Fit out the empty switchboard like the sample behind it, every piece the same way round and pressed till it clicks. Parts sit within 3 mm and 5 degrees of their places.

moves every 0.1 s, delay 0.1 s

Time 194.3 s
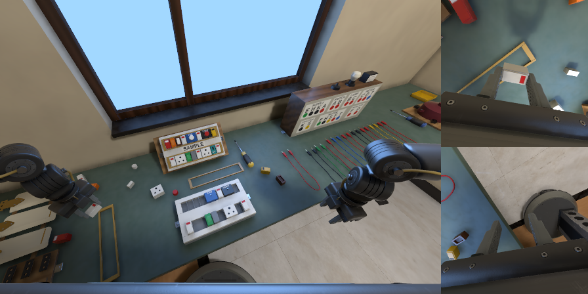C548 R597649304500600500511500401050e647553285 L387654309499600501532500595043e349556276 E500548

L583500499499485499500
L584500498499485499500
L584500499500486500500
L583500499500486500500e574508569
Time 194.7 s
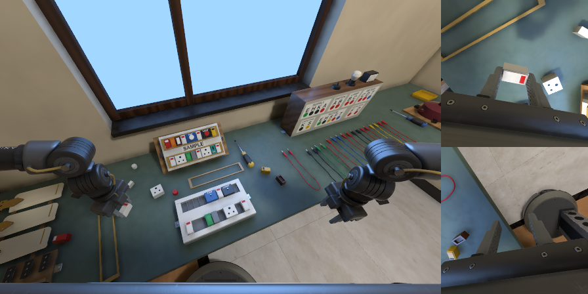C548 R597649304500600500511500401050e648553284 L415653309500600500515500599043e362558296 E500548

L583500499500485499500e581502562
L583500499500485499500e591494555
L583500499500485500500e595496545
L582499499500485500500e594499532
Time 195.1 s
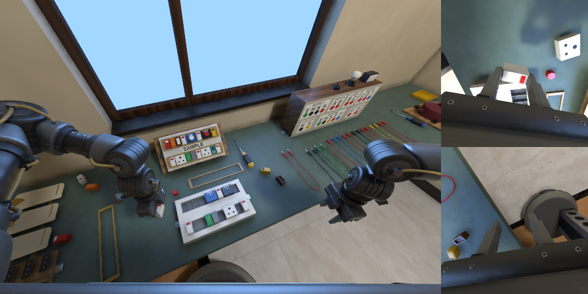C548 R597650304500600500511500401050e647553284 L447654309500600500496500600043e393560321 E500548

L582499499500485499500e587504520
L580500499500486499500e588493512
L578500499500486499500e582492505
L567503499500488500500e570496499
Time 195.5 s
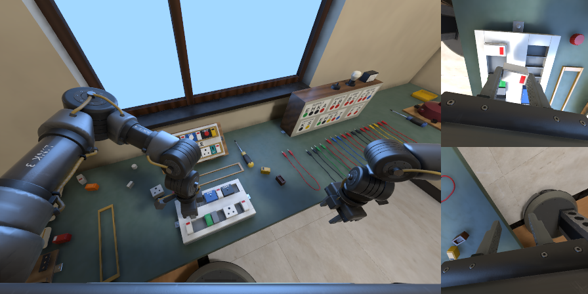C548 R597649304500600500511500401050e647553284 L478654308500600500477500597043e428559331 E500548

L553506499500491500500
L533507500500495499500
L517506500500497499500
hold
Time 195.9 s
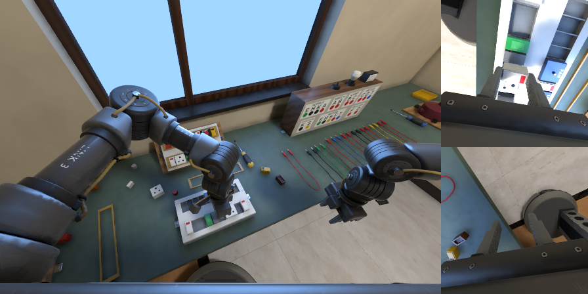C548 R597649304500600500511500401050e647553285 L500656308500600500464500593043e451560330 E500548

hold
L500500500
hold
hold
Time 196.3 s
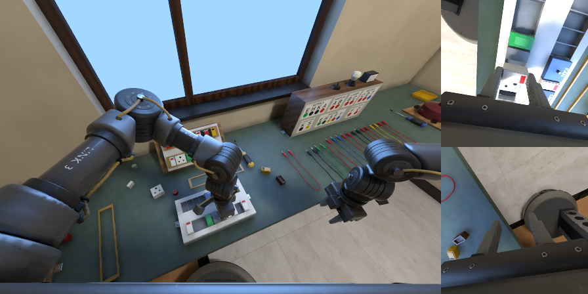C548 R597649304500600500511500401050e647553285 L502656308500600500463500593043e452560330 E500548

L499507501500500500490
L499514501
L500517500
L500515499
